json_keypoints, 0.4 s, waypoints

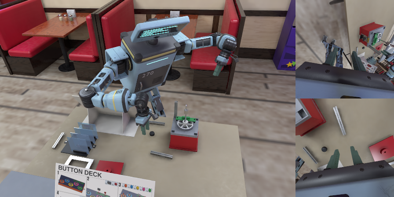R 488 -296 180, 7 2 -100, 55 -83 2, 35. L 391 330 303, 5 -46 -89, 34 -83 44, 45. Base. Camera 1315 -723 1074, -71 39 -58, 51 86 -5
{"right": {"points": [479.7, -298.1, 299.6, 472.7, -272.9, 179.3, 503.4, -319.1, 180.6]}, "left": {"points": [385.5, 385.0, 409.4, 402.1, 303.3, 317.2, 380.2, 357.0, 288.4]}, "base": [0.0, 0.0, 0.000]}

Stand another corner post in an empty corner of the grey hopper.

{"right": {"points": [423.0, -338.3, 374.9, 422.6, -308.7, 255.4, 449.7, -357.1, 256.1]}, "left": {"points": [403.3, 387.2, 364.8, 424.6, 291.4, 289.2, 377.1, 321.1, 263.3]}, "base": [0.2, 0.0, 0.000]}
